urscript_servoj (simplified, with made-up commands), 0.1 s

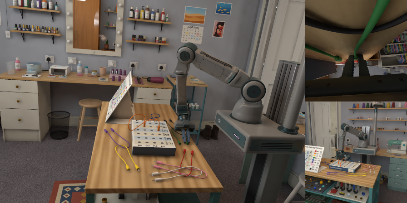R joints 25 63 -17 122 65 67 -12, 337 -58 815, 3 82 -57, -100 3 0, 10. Torso joints 590. Base. Camera 774 1093 1393, -18 -94 -29, -98 16 9
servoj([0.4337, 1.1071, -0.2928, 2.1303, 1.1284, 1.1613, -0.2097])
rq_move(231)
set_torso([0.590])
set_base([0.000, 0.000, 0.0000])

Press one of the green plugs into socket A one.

servoj([0.4313, 1.1109, -0.2897, 2.1268, 1.1374, 1.1523, -0.2125])
rq_move(255)
